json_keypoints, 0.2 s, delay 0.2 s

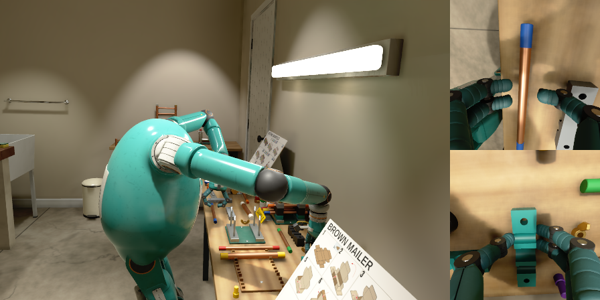R 504 -316 17, -1 0 -100, 17 99 0, 27, tips 0 -22 146, 12 22 147, -12 22 147. L 266 232 24, -15 2 -99, 98 -14 -16, 30, tips 0 24 129, 12 -23 131, -12 -23 131. Base. Camera -98 -1307 607, 25 95 -19, 97 -25 3
{"right": {"points": [504.8, -316.0, 137.2, 500.0, -338.8, 17.1, 507.9, -292.5, 17.2], "thumb": [0.0, -22.5, 145.8], "index": [11.5, 21.7, 146.9], "middle": [-11.5, 21.5, 146.8]}, "left": {"points": [284.0, 229.7, 142.5, 290.0, 229.0, 20.1, 241.1, 235.8, 27.9], "thumb": [0.0, 23.9, 129.3], "index": [11.5, -23.2, 130.8], "middle": [-11.5, -23.2, 130.8]}, "base": [0.0, 0.0, 0.000]}

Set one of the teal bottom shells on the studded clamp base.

{"right": {"points": [504.8, -316.0, 145.7, 501.4, -330.3, 25.7, 506.4, -300.9, 25.7], "thumb": [0.0, -6.5, 139.8], "index": [11.5, 9.7, 142.9], "middle": [-11.5, 9.1, 142.3]}, "left": {"points": [284.1, 229.6, 142.6, 289.9, 228.9, 20.2, 241.3, 235.7, 28.0], "thumb": [0.0, 23.6, 129.6], "index": [11.5, -23.0, 130.8], "middle": [-11.5, -23.0, 130.8]}, "base": [-0.1, -0.1, 0.000]}
